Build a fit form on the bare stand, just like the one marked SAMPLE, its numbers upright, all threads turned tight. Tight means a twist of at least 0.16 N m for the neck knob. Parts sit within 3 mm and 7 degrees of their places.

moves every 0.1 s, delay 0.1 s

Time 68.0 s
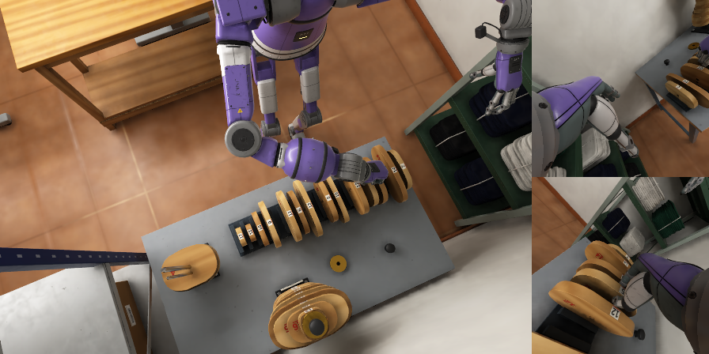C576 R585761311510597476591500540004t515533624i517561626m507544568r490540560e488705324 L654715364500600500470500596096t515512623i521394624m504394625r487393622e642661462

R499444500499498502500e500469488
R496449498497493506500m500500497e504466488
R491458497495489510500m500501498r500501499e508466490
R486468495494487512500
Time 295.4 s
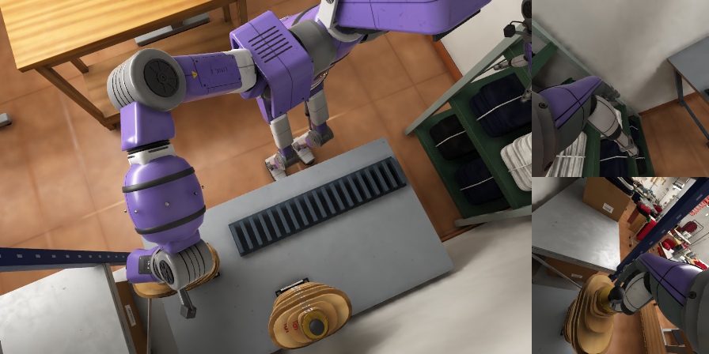C576 R445689241500600500401500486028t517524624i524567625m506567625r490543556e454619316 L677715373500600500443500582096t515512623i521394624m504394625r487393622e636661463

R500500500500441500500t498494500i500507500m500506500r500498504
R501500500500443500500t499496500r500497506
R501500499500446500500t499498500m500503501r500497507
R500501499500448500500r500499506
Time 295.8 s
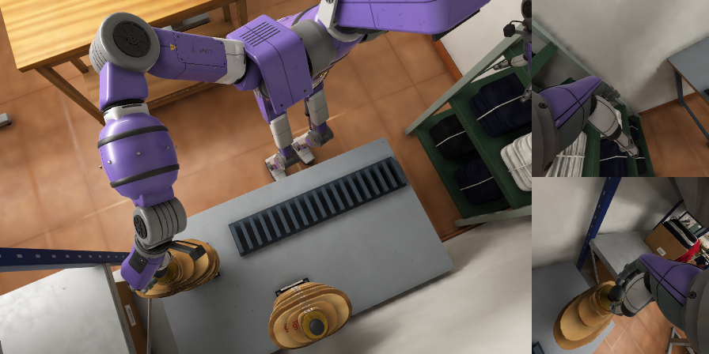C576 R445689241500600500444500417040t516519624i524573625m506573625r490541559e442624333 L677715373500600500443500582096t515512623i521394624m504394625r487393622e636661463

R499500499500450500500
R500500499500451500500r500501503
R501500500500452500500t499502500m500498500
R501500500500449501500t499505500i500494500m500494500
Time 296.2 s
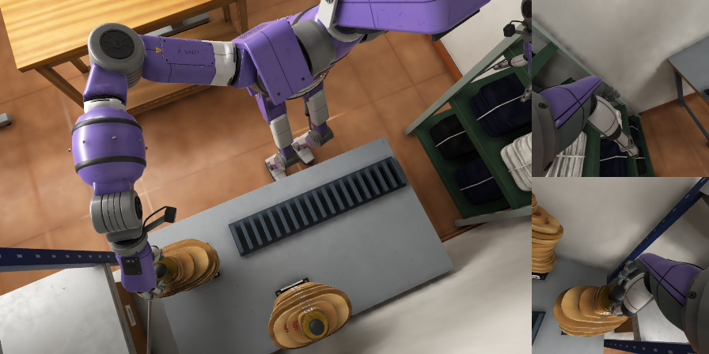C576 R445689241500600500512500401041t516519624i524574625m506574626r490540565e432641338 L677715373500600500443500582096t515512623i521394624m504394625r487393622e636661463

R500500500500444501500t500505500i500490500
R500500500500441501500t500505500i500496500m500494500
R501500500500441500500t500504500i500496500m500495500
R501501500500457500500t500504500i499500500
